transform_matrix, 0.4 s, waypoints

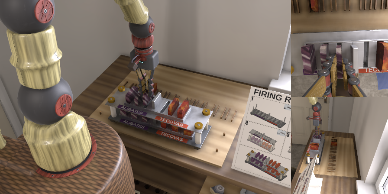R 473 -38 180, 0 0 -100, -3 -100 0, 9. Base. Camera -388 -516 956, 67 38 -63, 44 -90 -8
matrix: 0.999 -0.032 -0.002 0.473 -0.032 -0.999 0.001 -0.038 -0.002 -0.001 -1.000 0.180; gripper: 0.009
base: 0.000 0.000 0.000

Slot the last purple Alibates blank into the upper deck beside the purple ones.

matrix: 0.999 -0.032 0.001 0.473 -0.032 -0.999 0.003 -0.038 0.001 -0.003 -1.000 0.159; gripper: 0.000
